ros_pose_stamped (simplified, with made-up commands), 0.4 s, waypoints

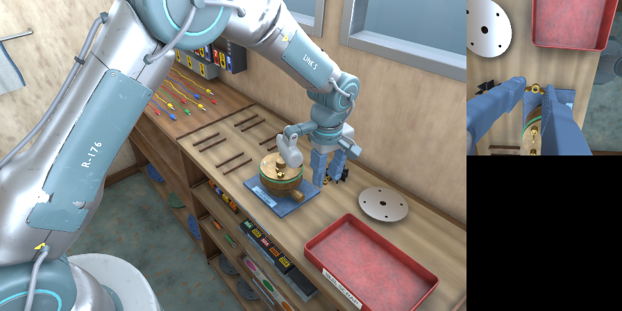R 624 -6 123, -1 1 -100, -97 23 1, 30. Base. Camera 162 -356 676, 41 65 -64, 80 -59 -8
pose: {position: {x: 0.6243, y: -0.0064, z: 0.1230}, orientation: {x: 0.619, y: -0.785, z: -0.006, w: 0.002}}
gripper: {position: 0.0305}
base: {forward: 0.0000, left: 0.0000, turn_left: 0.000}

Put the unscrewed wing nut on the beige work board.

pose: {position: {x: 0.6267, y: -0.0227, z: 0.0519}, orientation: {x: 0.696, y: -0.718, z: -0.002, w: 0.001}}
gripper: {position: 0.0245}
base: {forward: 0.0000, left: -0.0002, turn_left: 0.000}
